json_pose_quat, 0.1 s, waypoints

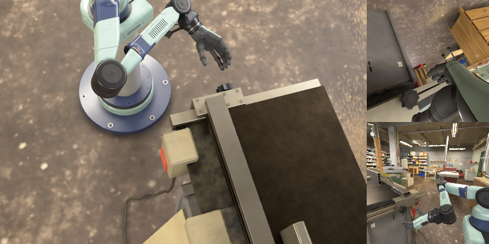R -88 444 816, 45 89 0, -68 34 -65, 85, tips 16 -3 124, 21 97 125, 4 97 125, -13 97 122, -28 98 106. Camera 608 890 2295, -29 -23 -93, -72 69 6
{"arm": {"position": [-0.088, 0.444, 0.816], "rotation": [0.693, -0.556, 0.438, 0.139], "gripper": 0.085, "thumb": [0.016, -0.003, 0.124], "index": [0.021, 0.097, 0.125], "middle": [0.004, 0.097, 0.125], "ring": [-0.013, 0.097, 0.122], "little": [-0.028, 0.098, 0.106]}}

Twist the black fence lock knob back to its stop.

{"done": true}
